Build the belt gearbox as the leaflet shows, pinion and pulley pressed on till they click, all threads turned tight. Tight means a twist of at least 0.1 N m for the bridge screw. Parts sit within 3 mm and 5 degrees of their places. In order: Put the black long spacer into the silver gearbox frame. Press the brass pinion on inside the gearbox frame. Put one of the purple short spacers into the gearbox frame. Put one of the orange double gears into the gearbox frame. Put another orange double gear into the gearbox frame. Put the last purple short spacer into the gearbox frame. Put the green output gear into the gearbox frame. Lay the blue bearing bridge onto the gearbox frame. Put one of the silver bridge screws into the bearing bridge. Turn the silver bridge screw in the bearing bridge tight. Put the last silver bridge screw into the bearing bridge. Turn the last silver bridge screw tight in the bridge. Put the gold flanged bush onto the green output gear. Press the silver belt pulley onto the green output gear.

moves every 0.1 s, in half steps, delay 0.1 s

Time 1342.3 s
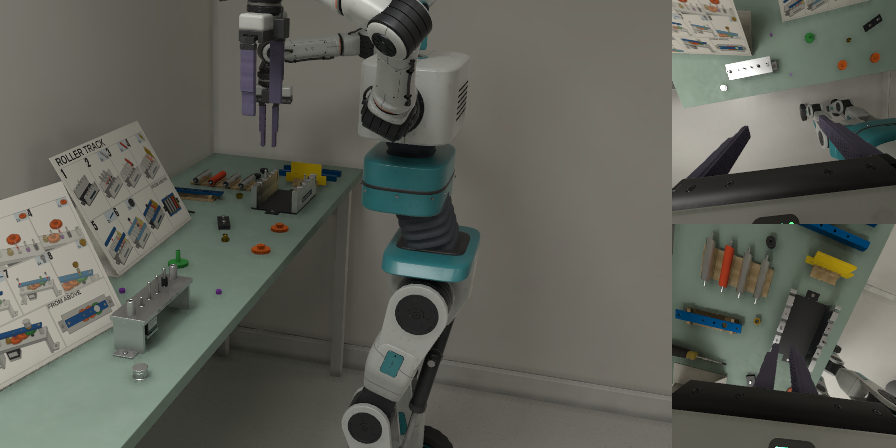C520 R455642802500600500600500494020e527568822 L468579618500600500527500596128e528534577

Le517478517
Le525472525
Le520478521
hold
hold
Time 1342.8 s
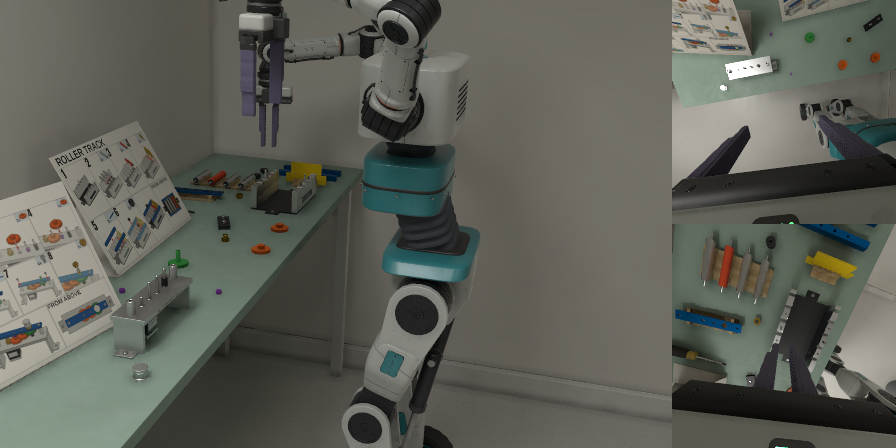C520 R455643802500600500600500494020e528568822 L469579618500600500527500596128e532529581

hold
hold
Le496506494
hold
hold
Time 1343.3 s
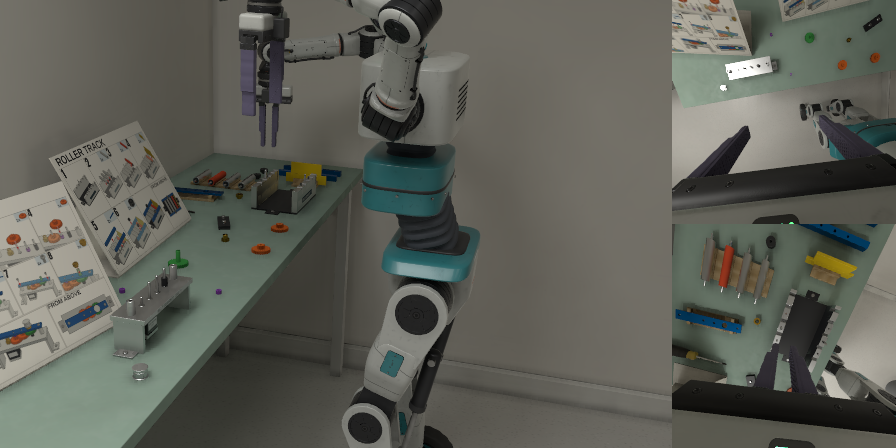C520 R455642802500600500600500494020e528568822 L469578618500600500527500596128e532530581

hold
hold
Le494506493
hold
Le494508493
hold
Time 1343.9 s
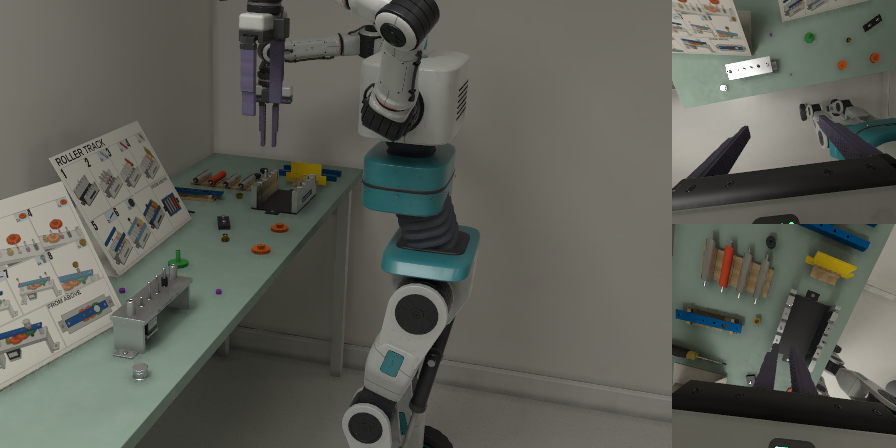C520 R455642802500600500600500494020e527568822 L468579618500600500527500596128e531531580

hold
hold
hold
Le493506495
hold
hold
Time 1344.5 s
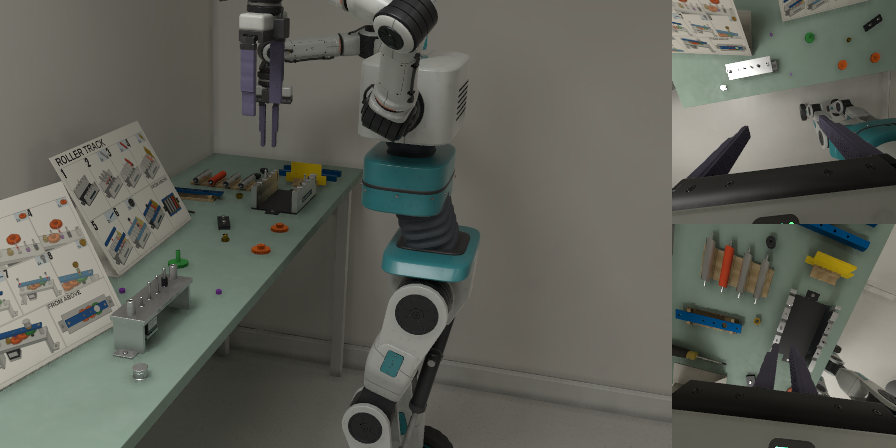C520 R455642802500600500600500494020e528568822 L469579618500600500527500596128e530532579

hold
hold
hold
Le494508493
hold
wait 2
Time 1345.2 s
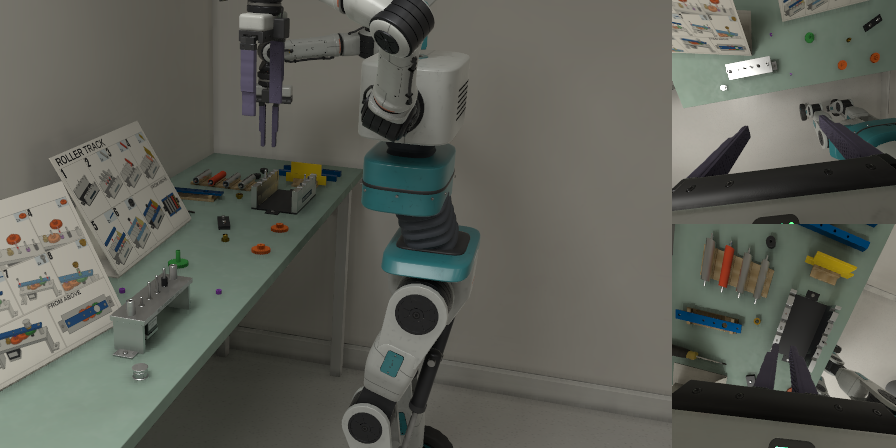C520 R455642802500600500600500494020e528568822 L469579617500600500527500596128e529533578

hold
hold
Le493506495
hold
hold
hold
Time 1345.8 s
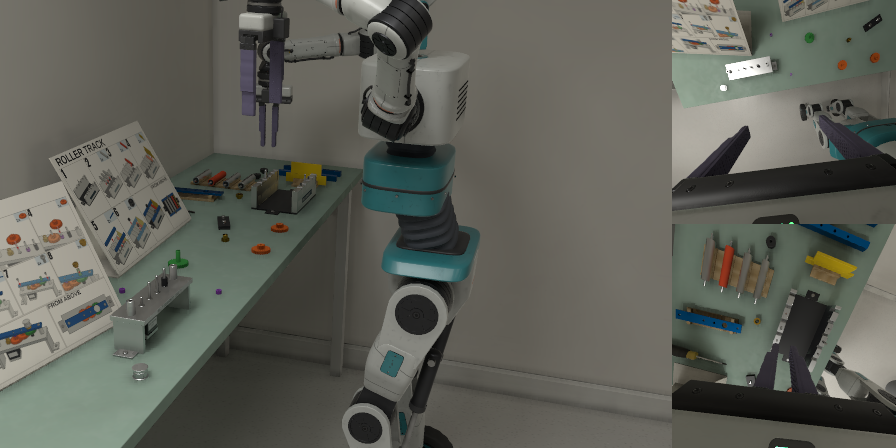C520 R455642802500600500600500494020e528568822 L468579618500600500527500596128e528534577

hold
Le505494504
Le516480515
Le525472525
Le520478521
hold
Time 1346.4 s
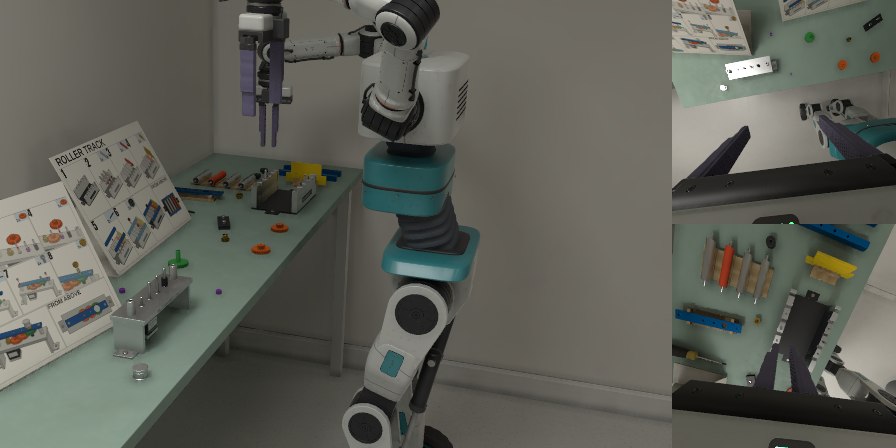C520 R455643802500600500600500494020e527568822 L469579618500600500527500596128e531530580

hold
hold
hold
hold
Le494508493
hold
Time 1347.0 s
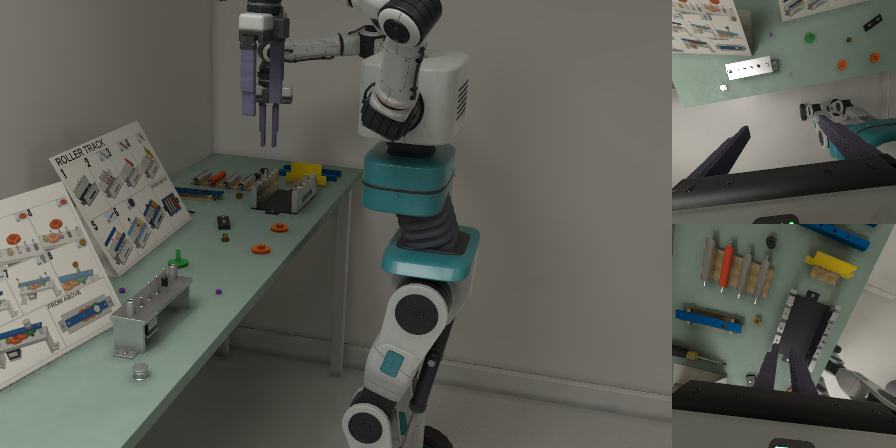C520 R455642802500600500600500494020e527568822 L469579618500600500527500596128e532529581

hold
hold
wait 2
Le492508493
hold
hold
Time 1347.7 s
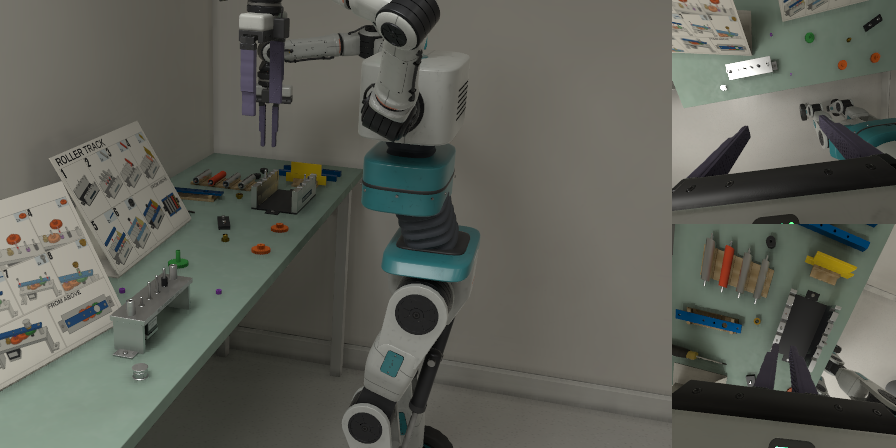C520 R455642802500600500600500494020e528568822 L469578618500600500527500596128e531531580

hold
hold
Le495504496
hold
hold
Le495506496
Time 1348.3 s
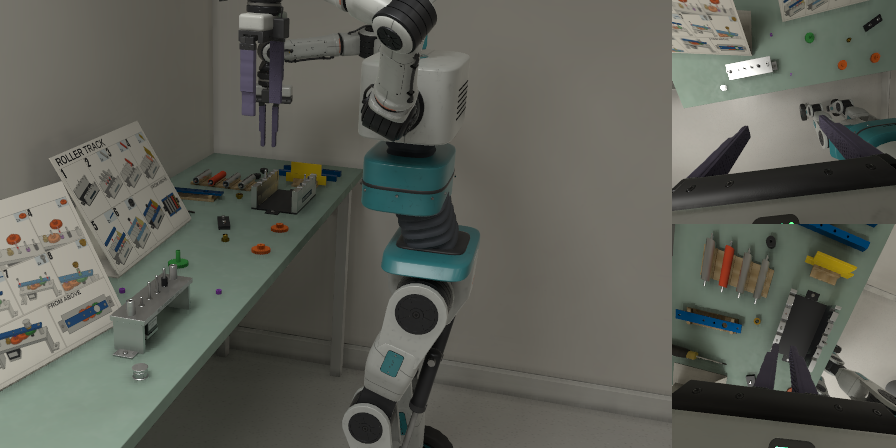C520 R455642802500600500600500494020e527568822 L468579617500600500527500596128e530532579

hold
hold
hold
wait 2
Le493506495
hold
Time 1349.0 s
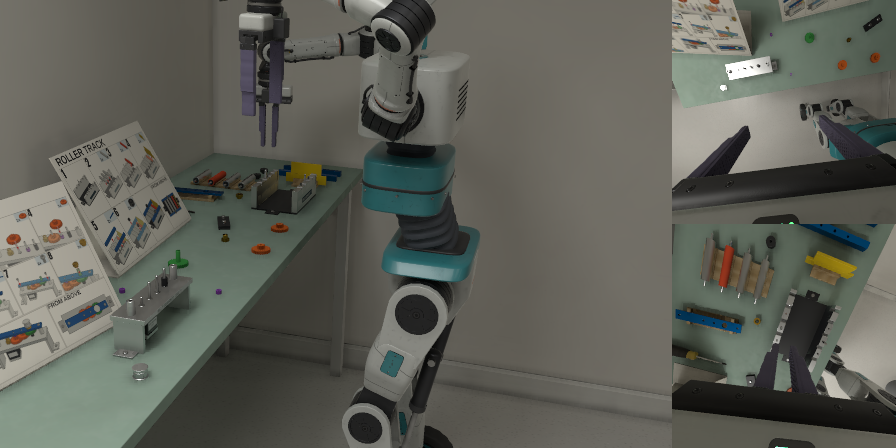C520 R455642802500600500600500494020e528568822 L468579618500600500527500596128e529533578

hold
hold
hold
Le495506496
hold
hold
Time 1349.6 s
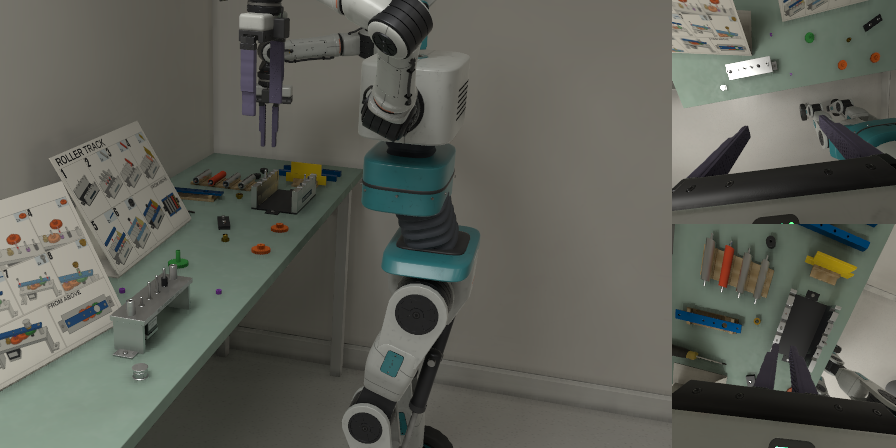C520 R455643802500600500600500494020e527568822 L469579618500600500527500596128e528534577

hold
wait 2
Le516482515
Le527468525
Le524474522
hold
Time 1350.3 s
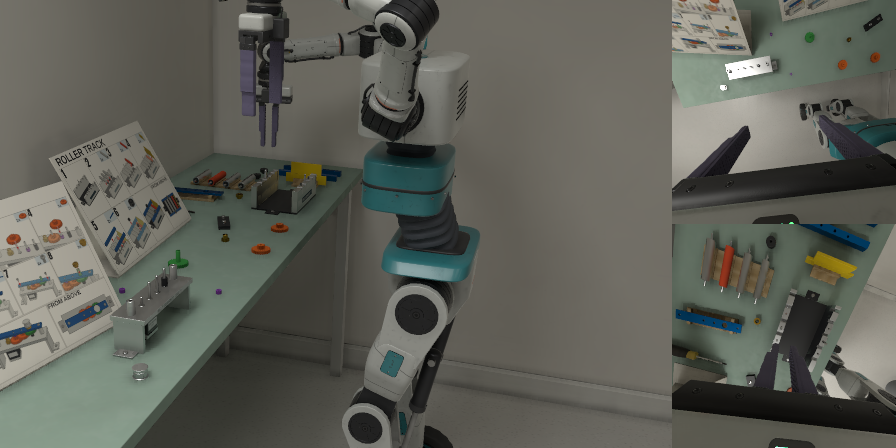C520 R455642802500600500600500494020e527568822 L468579618500600500527500596128e531531580

hold
hold
hold
hold
Le494508493
hold
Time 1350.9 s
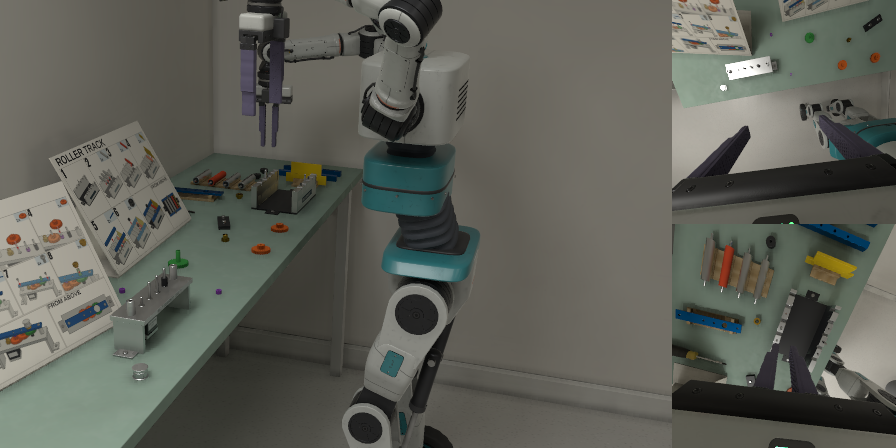C520 R455642802500600500600500494020e527568822 L469578618500600500527500596128e532529581

hold
hold
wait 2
Le492508493
hold
hold
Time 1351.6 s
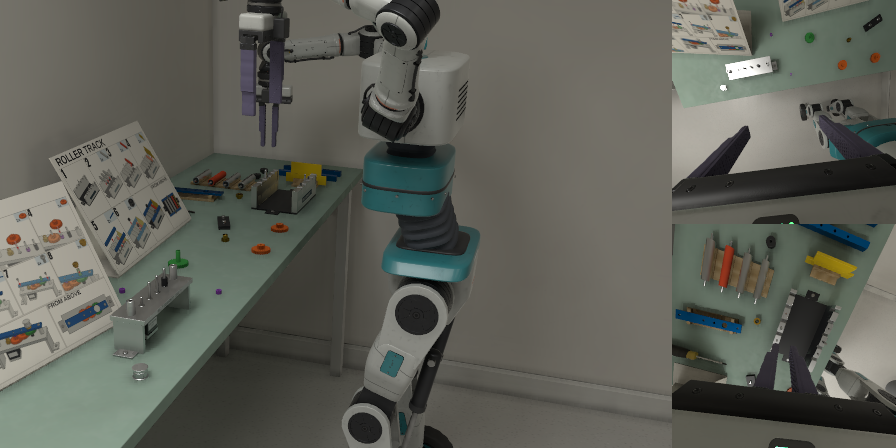C520 R455642802500600500600500494020e528568822 L469578618500600500527500596128e531531580

hold
hold
hold
Le492508493
hold
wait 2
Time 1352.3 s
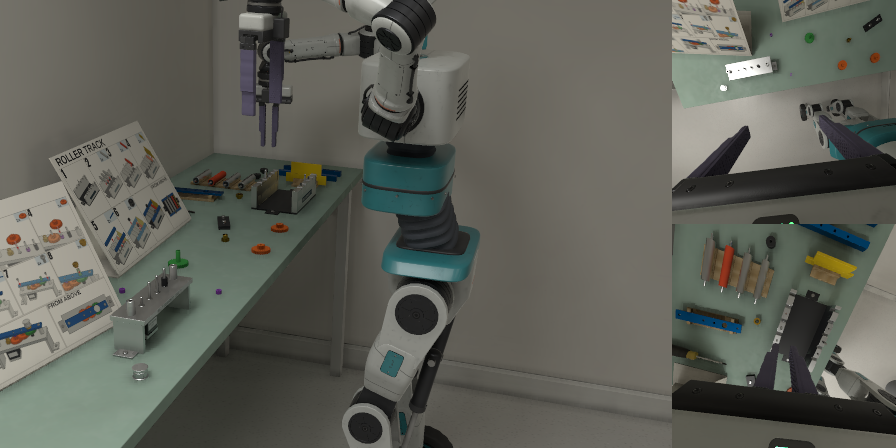C520 R455642802500600500600500494020e528568822 L468579618500600500527500596128e529532579

hold
hold
Le494508493
hold
hold
hold
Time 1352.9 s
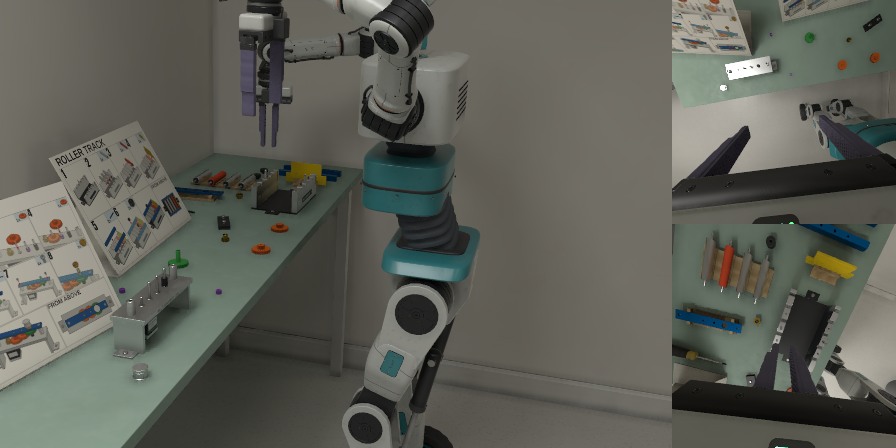C520 R455642802500600500600500494020e527568822 L469579618500600500527500596128e528533578

hold
hold
Le493506495
hold
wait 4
Le514484514
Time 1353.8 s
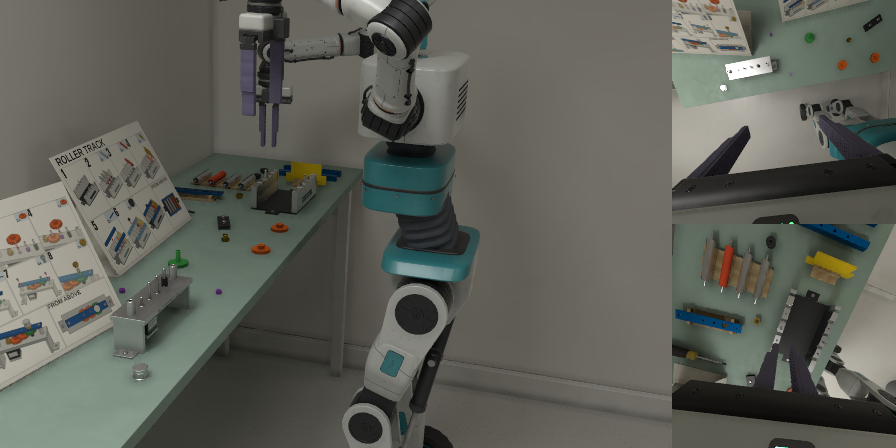C520 R455642802500600500600500494020e527568822 L469579618500600500527500596128e528534577

Le527470525
Le523472524
hold
hold
hold
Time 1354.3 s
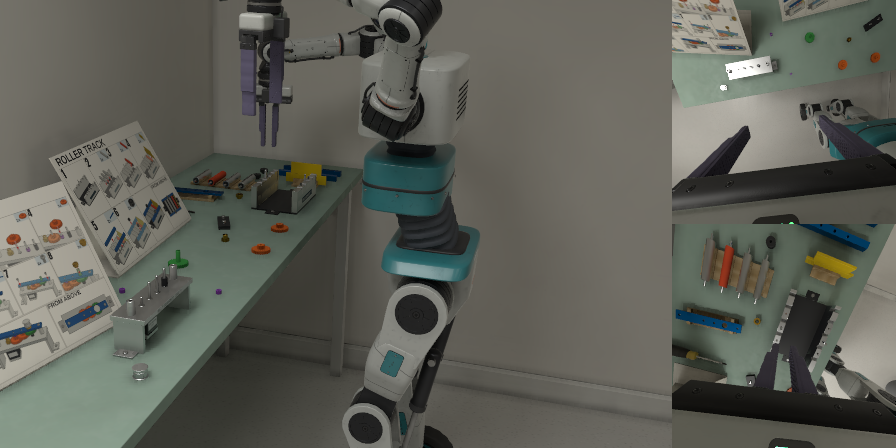C520 R455642802500600500600500494020e527568822 L469578618500600500527500596128e532529581

hold
Le495506496
hold
hold
hold
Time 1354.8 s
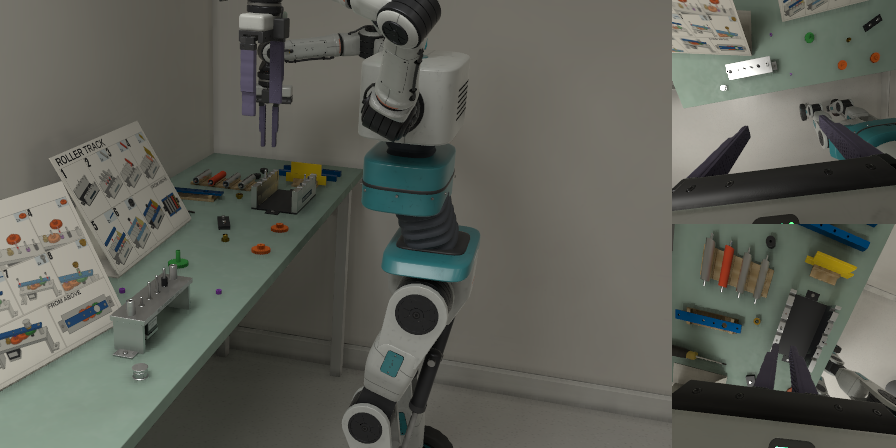C520 R455643802500600500600500494020e528568822 L468579618500600500527500596128e531530581

hold
Le496506494
hold
Le492508493
hold
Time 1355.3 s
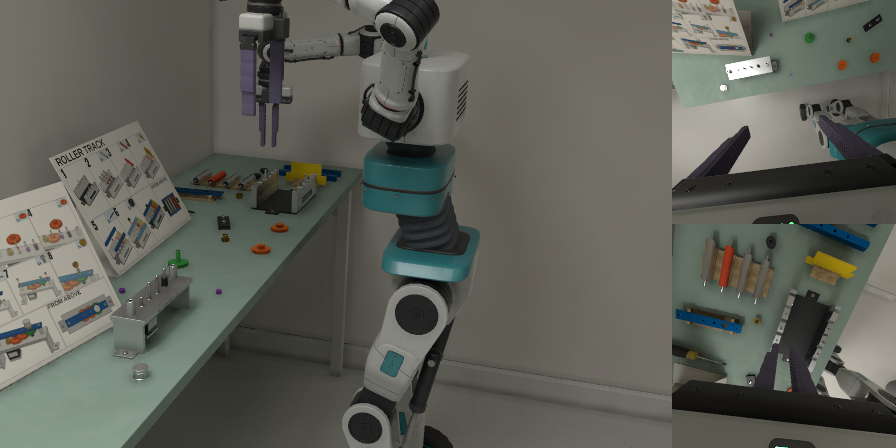C520 R455642802500600500600500494020e528568822 L469579617500600500527500596128e531531580

hold
hold
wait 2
Le494508493
hold
hold
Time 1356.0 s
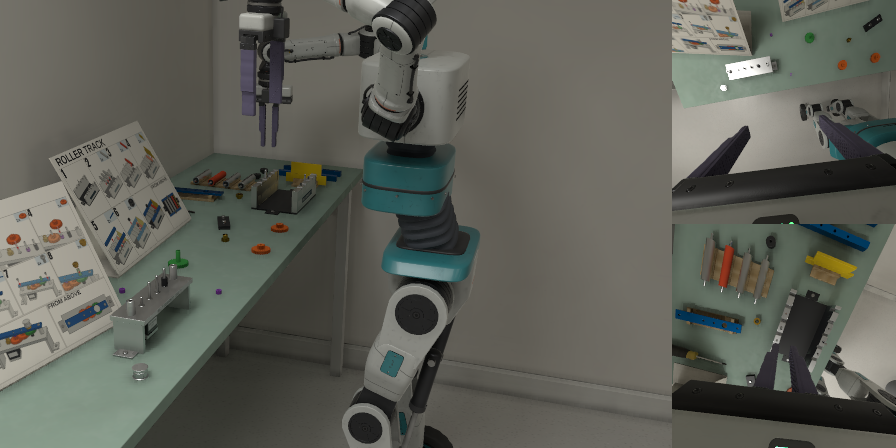C520 R455642802500600500600500494020e527568822 L468579618500600500527500596128e529532579

hold
hold
Le493506495
hold
hold
hold
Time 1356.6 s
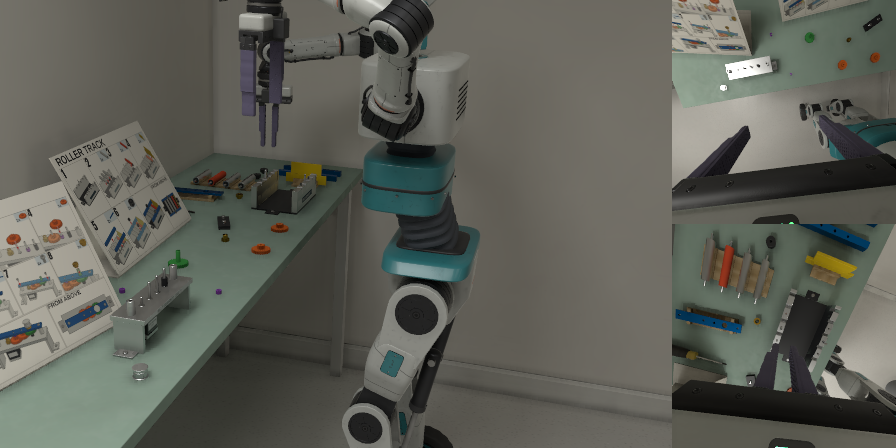C520 R455642802500600500600500494020e528568822 L469579618500600500527500596128e528533578

hold
hold
Le493506495
hold
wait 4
Le513486511
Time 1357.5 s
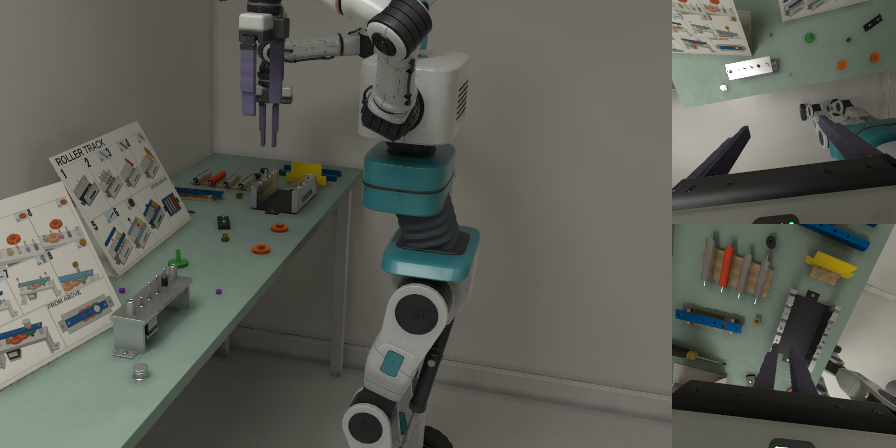C520 R455642802500600500600500494020e527568822 L468579618500600500527500596128e528534577

Le525470525
Le525472525
hold
hold
hold
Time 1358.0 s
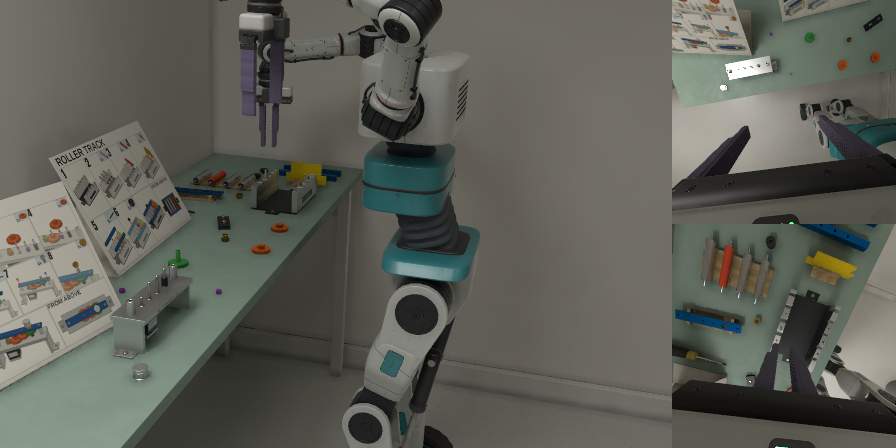C520 R455643802500600500600500494020e527568822 L469579618500600500527500596128e532529581

hold
hold
Le494508493
hold
hold
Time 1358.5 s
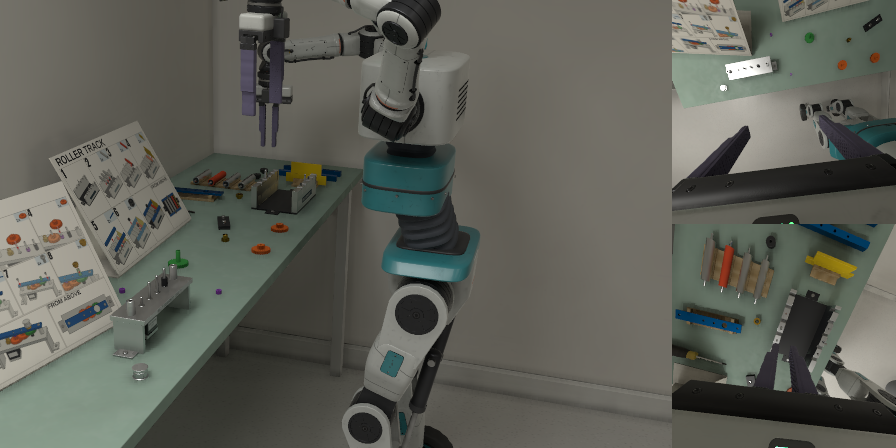C520 R455642802500600500600500494020e527568822 L468579618500600500527500596128e531530581

hold
hold
hold
Le494506493
hold
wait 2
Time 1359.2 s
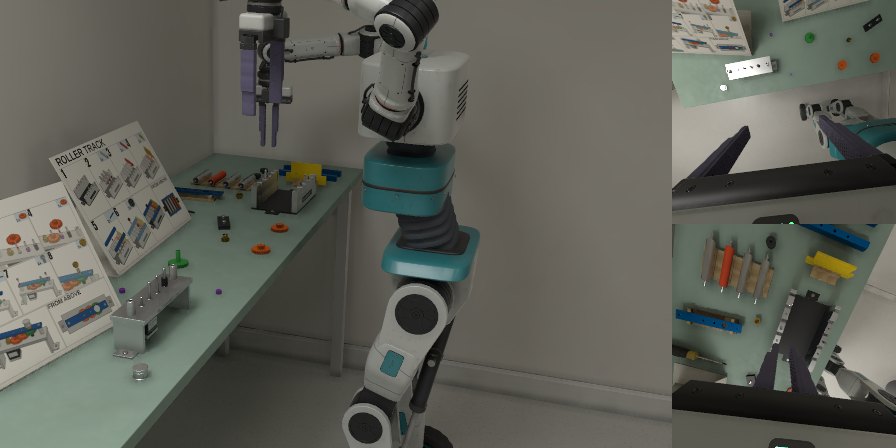C520 R455642802500600500600500494020e527568822 L469579618500600500527500596128e530531580

hold
Le495506496
hold
Le493506495
hold
hold
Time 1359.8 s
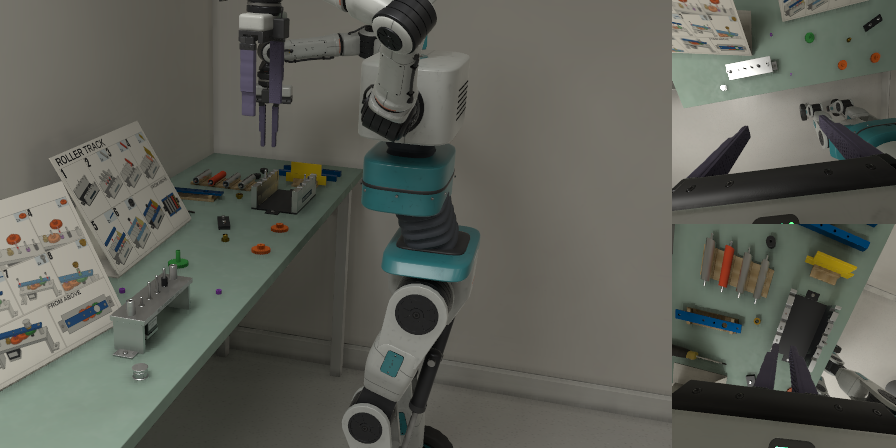C520 R455642802500600500600500494020e527568822 L468579618500600500527500596128e529532579

hold
hold
Le495506496
hold
hold
hold
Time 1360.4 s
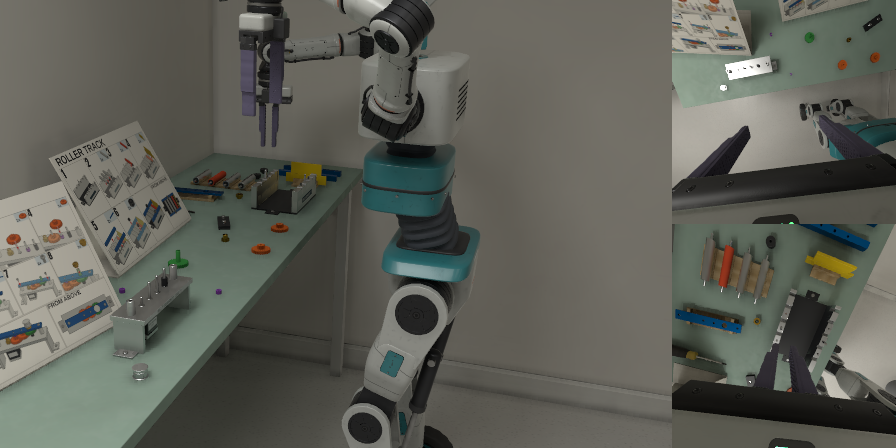C520 R455643802500600500600500494020e528568822 L469579618500600500527500596128e529533578

hold
hold
Le494508493
hold
hold
hold
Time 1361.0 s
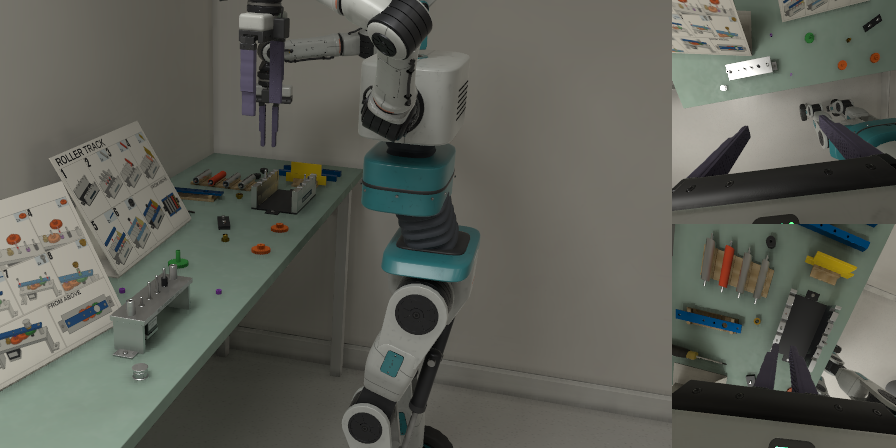C520 R455642802500600500600500494020e528568822 L469579618500600500527500596128e528534577

hold
hold
Le511486511
Le524472522
Le525472525
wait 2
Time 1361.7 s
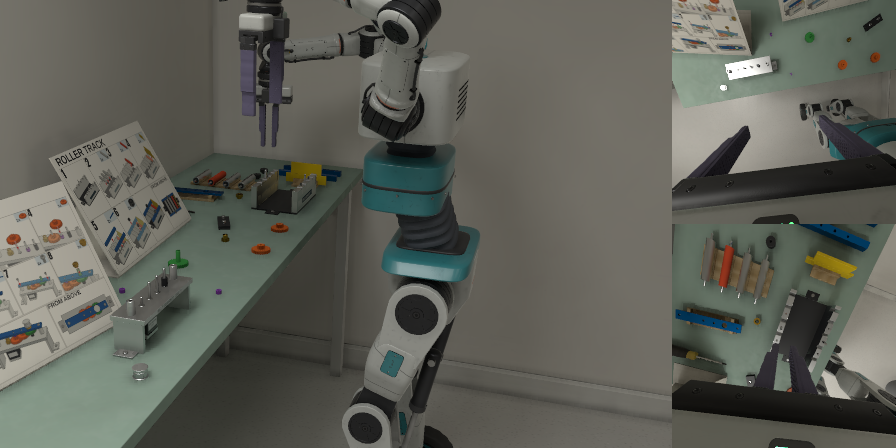C520 R455643802500600500600500494020e527568822 L469579618500600500527500596128e531530581

hold
hold
hold
Le496506494
hold
hold
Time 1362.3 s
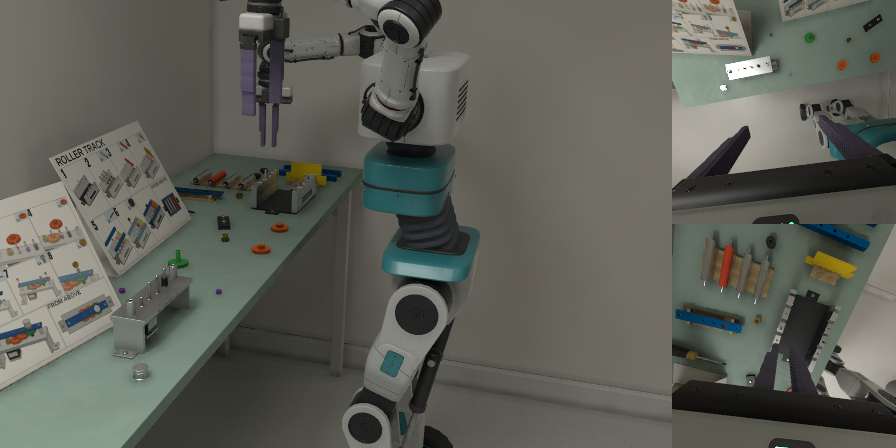C520 R455642802500600500600500494020e528568822 L468578618500600500527500596128e531530581

hold
hold
hold
Le494508493
hold
hold
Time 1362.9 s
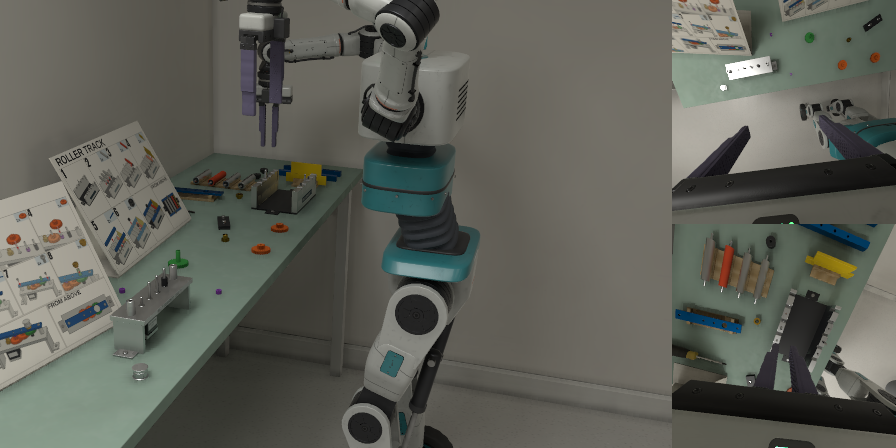C520 R455643802500600500600500494020e527568822 L469579618500600500527500596128e531531580

hold
hold
Le495504496
hold
Le494508493
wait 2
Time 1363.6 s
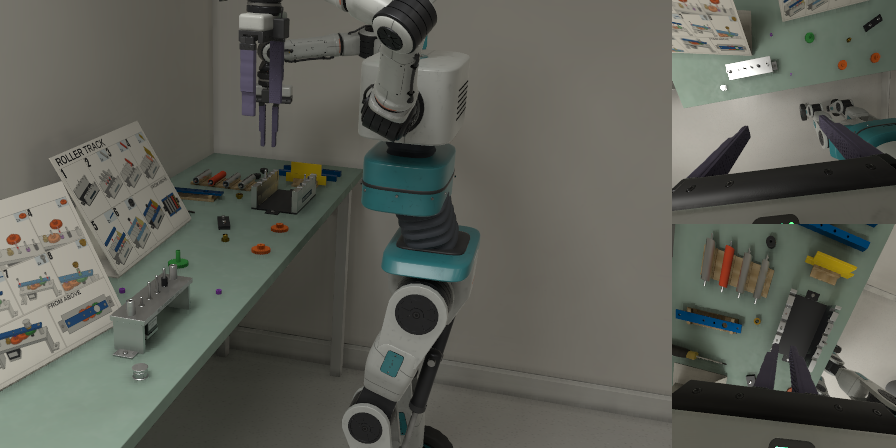C520 R455642802500600500600500494020e527568822 L468579618500600500527500596128e529532579

hold
hold
Le495506496
hold
hold
hold
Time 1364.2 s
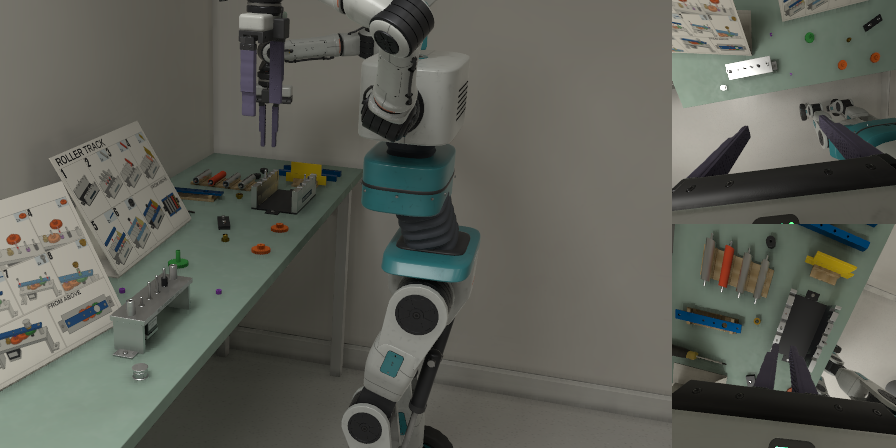C520 R455642802500600500600500494020e528569822 L469579618500600500527500596128e529533578

hold
hold
Le494506493
hold
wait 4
Le509488510
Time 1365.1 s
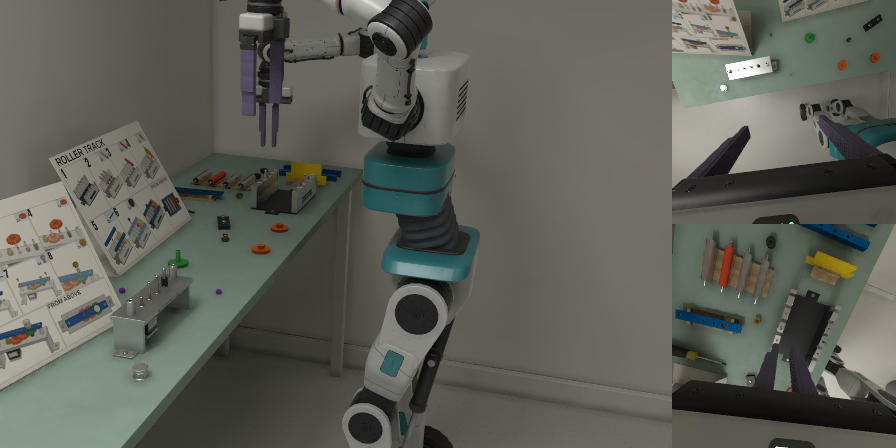C520 R455642802500600500600500494020e527568822 L469579618500600500527500596128e528534577

Le522474521
Le525472525
hold
hold
hold
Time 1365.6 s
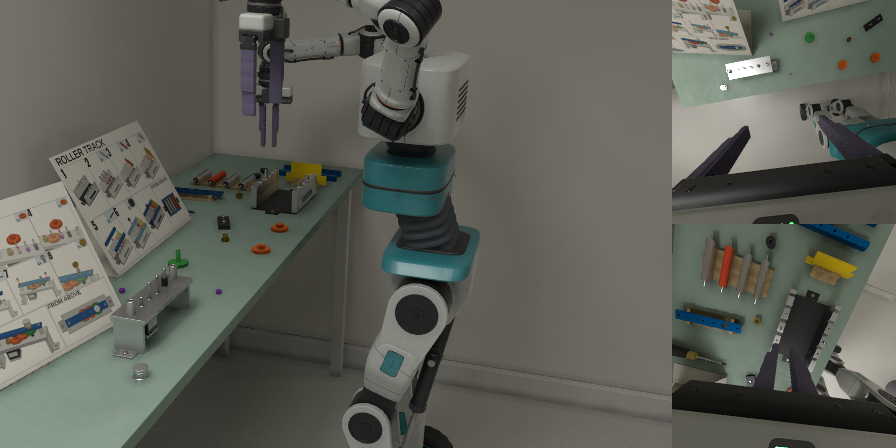C520 R455643802500600500600500494020e527568822 L469579618500600500527500596128e532530581

hold
hold
Le496506494
hold
hold
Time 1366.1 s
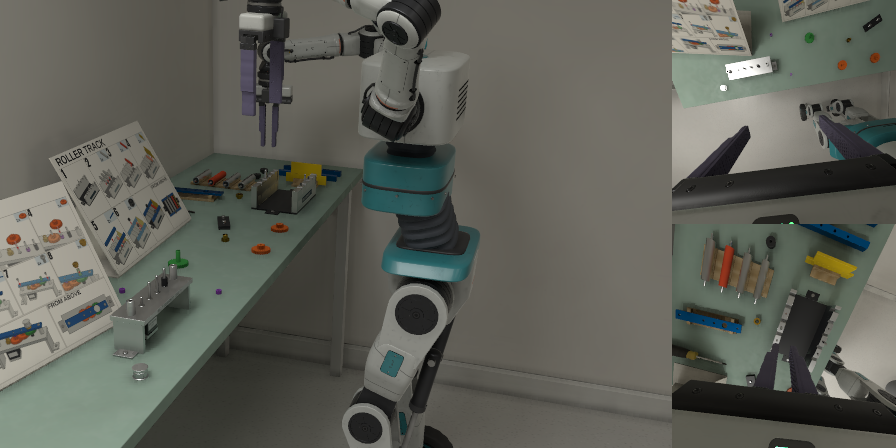C520 R455642802500600500600500494020e528568822 L468579618500600500527500596128e531530581

hold
hold
hold
Le492508493
hold
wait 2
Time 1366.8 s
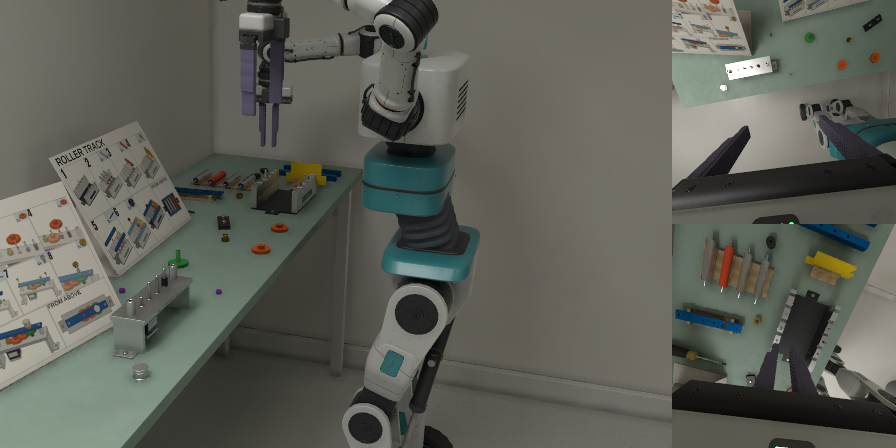C520 R455642802500600500600500494020e527568822 L469579618500600500527500596128e530531580

hold
Le495506496
hold
hold
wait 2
Le493506495
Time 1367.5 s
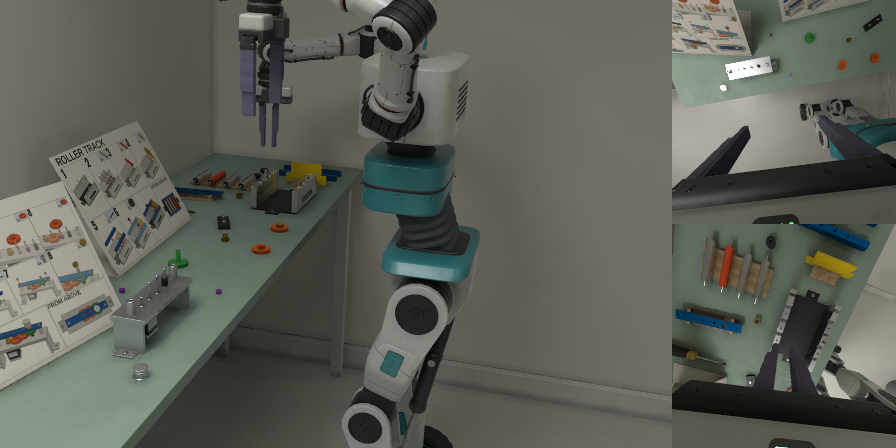C520 R455642802500600500600500494020e528568822 L468579618500600500527500596128e530532579

hold
hold
Le495504496
hold
hold
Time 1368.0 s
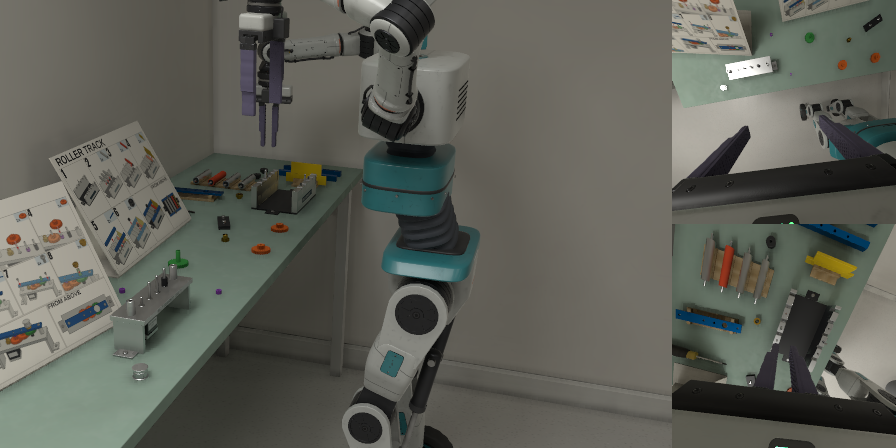C520 R455642802500600500600500494020e527568822 L469578618500600500527500596128e528533578

hold
hold
hold
Le495506496
hold
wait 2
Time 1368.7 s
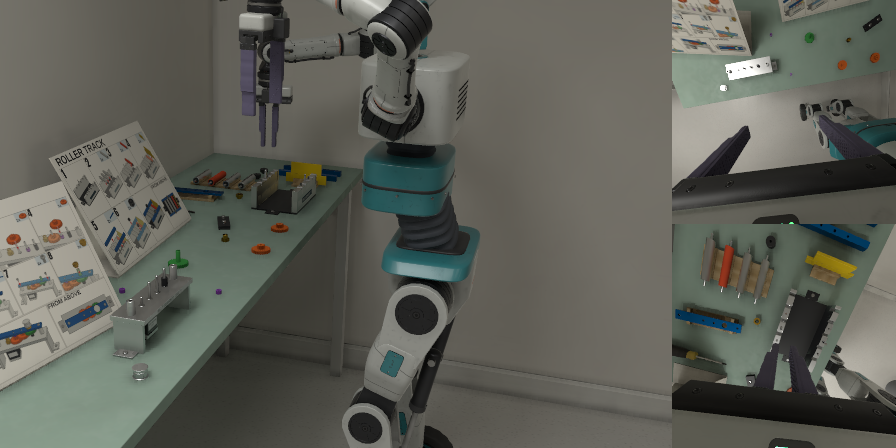C520 R455643802500600500600500494020e527568822 L468579618500600500527500596128e528534577

hold
Le516482515
Le529468526
Le523474524
hold
hold
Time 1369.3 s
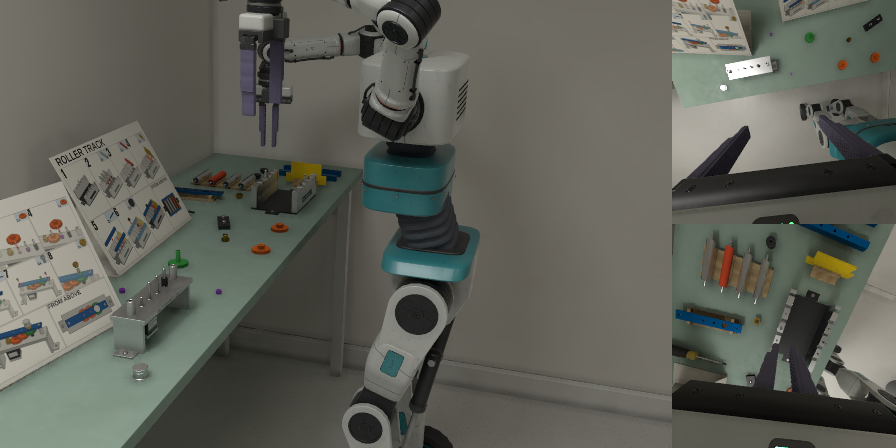C520 R455642802500600500600500494020e527568822 L469579618500600500527500596128e532530581

hold
hold
hold
hold
Le494506493
hold
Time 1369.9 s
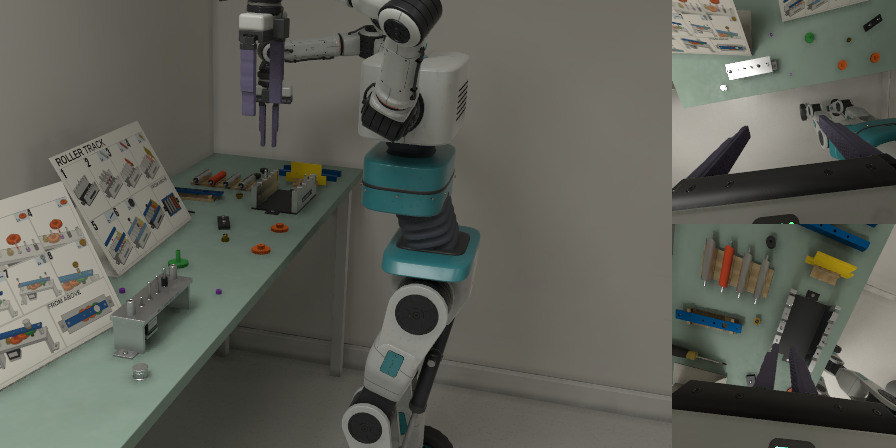C520 R455642802500600500600500494020e528568822 L468579618500600500527500596128e532529582

hold
hold
hold
Le495506496
hold
Le494506493
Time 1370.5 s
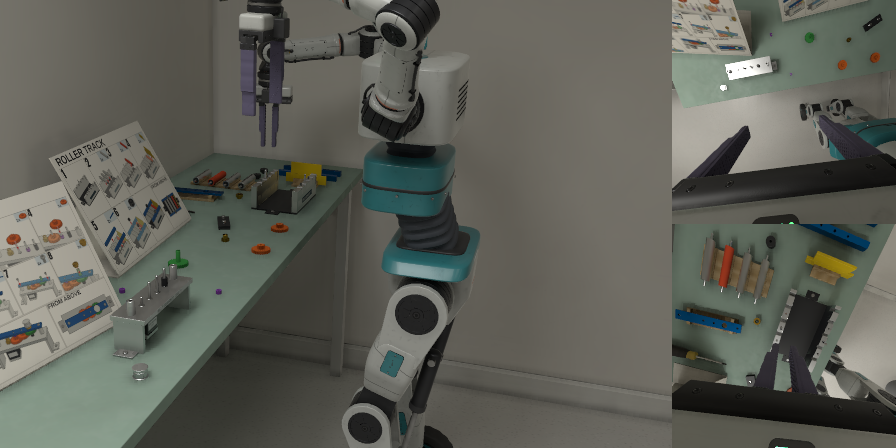C520 R455643802500600500600500494020e527568822 L469579618500600500527500596128e531531580

hold
hold
hold
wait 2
Le493508495
hold
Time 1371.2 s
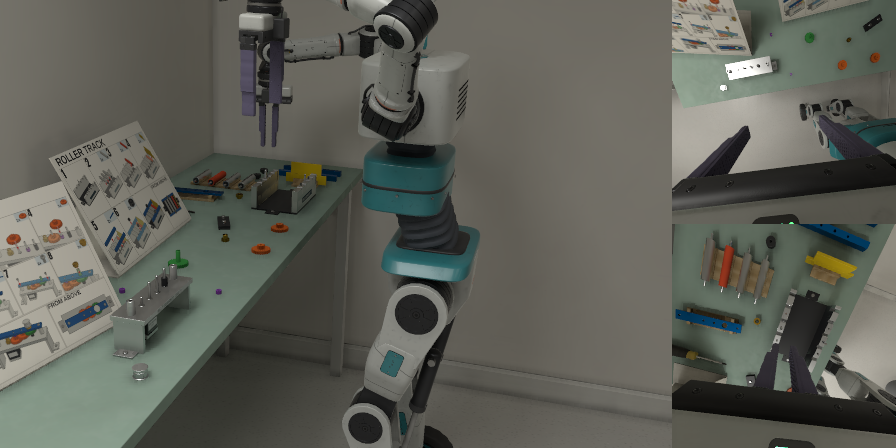C520 R455642802500600500600500494020e527568822 L469579618500600500527500596128e530531579

hold
hold
hold
hold
Le494506493
hold
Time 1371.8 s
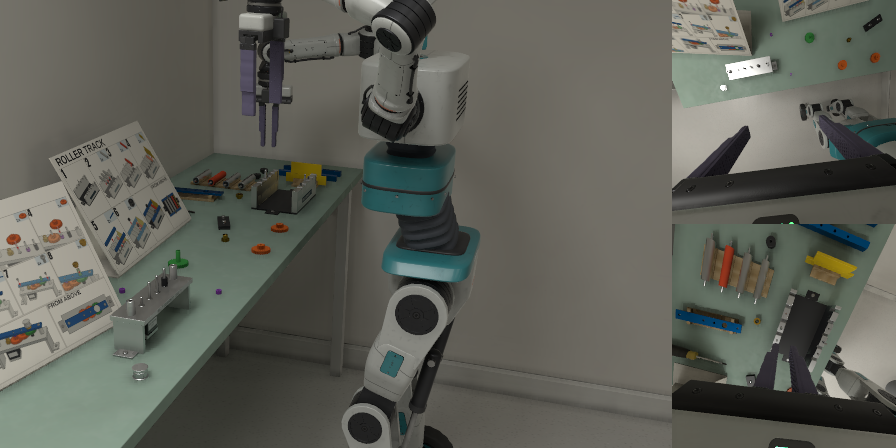C520 R455642802500600500600500494020e528568822 L468579618500600500527500596128e529532579

hold
hold
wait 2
Le493506495
hold
hold
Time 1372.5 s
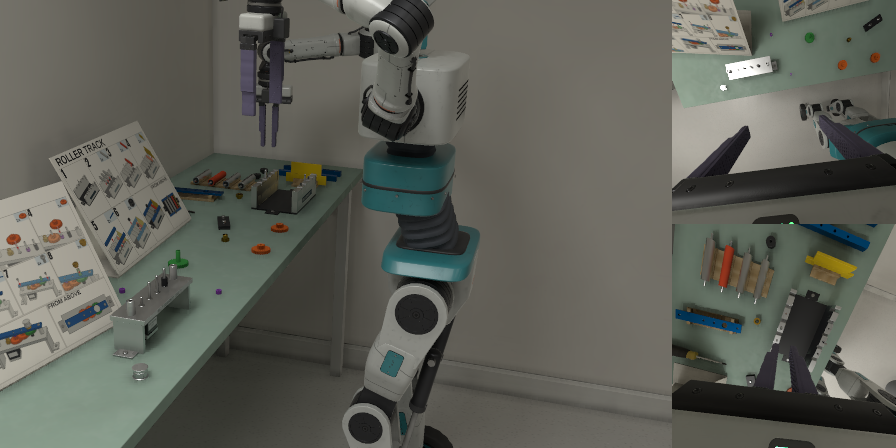C520 R455642802500600500600500494020e527568822 L469578618500600500527500596128e528534577

hold
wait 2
Le514484514
Le527470525
Le523474524
hold
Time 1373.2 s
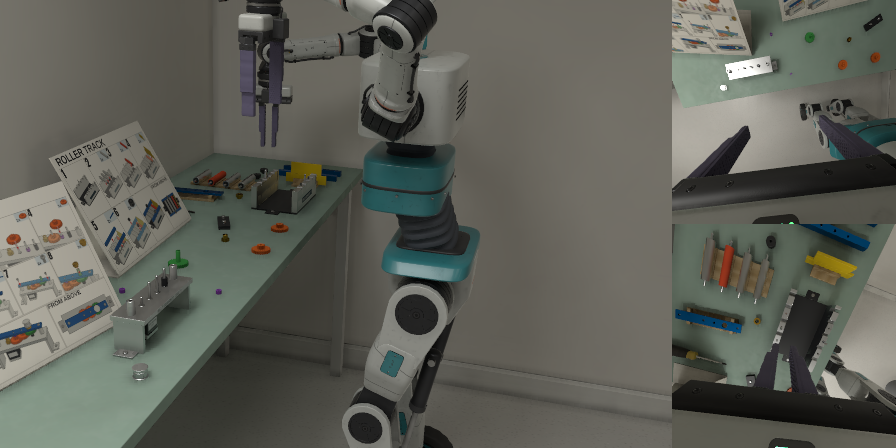C520 R455642802500600500600500494020e527568822 L468579617500600500527500596128e531531580

hold
hold
hold
Le496506494
hold
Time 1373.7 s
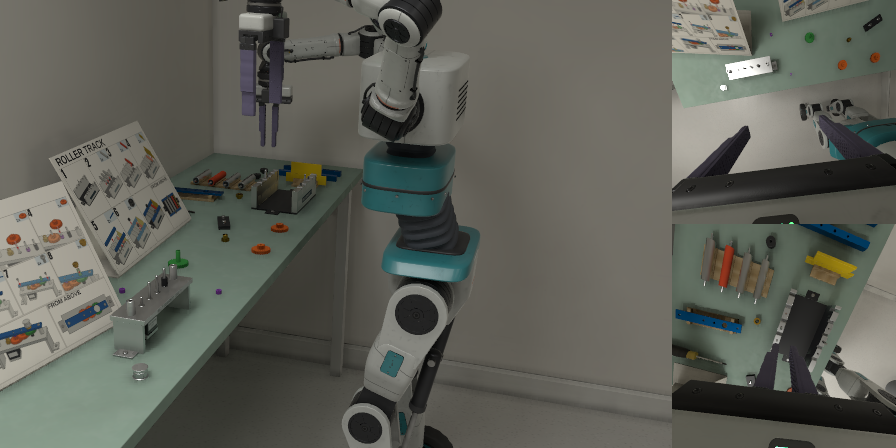C520 R455642802500600500600500494020e527568822 L468579618500600500527500596128e532529581

hold
hold
Le494508493
hold
hold
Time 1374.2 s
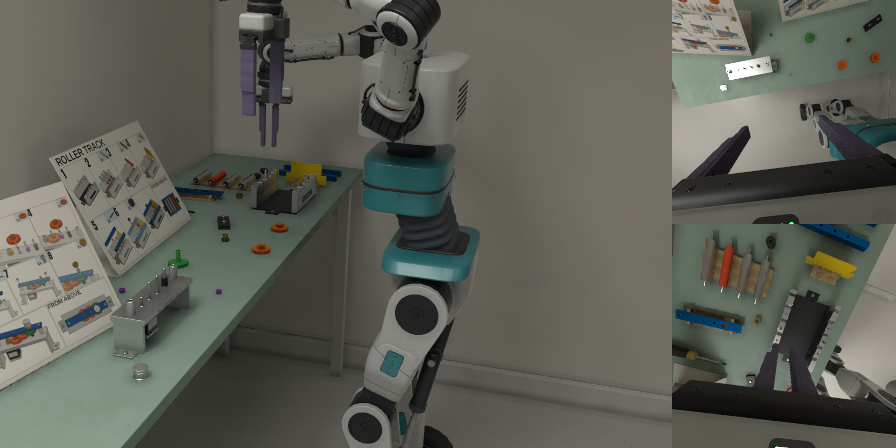C520 R455642802500600500600500494020e528568822 L469578618500600500527500596128e531531580

hold
hold
Le494506493
hold
Le494508493
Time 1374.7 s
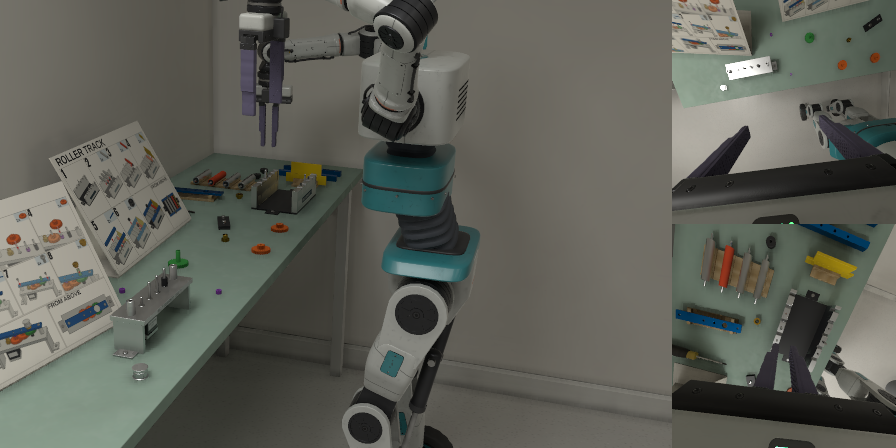C520 R455642802500600500600500494020e528568822 L468579618500600500527500596128e530532579

hold
hold
hold
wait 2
Le493506495
hold
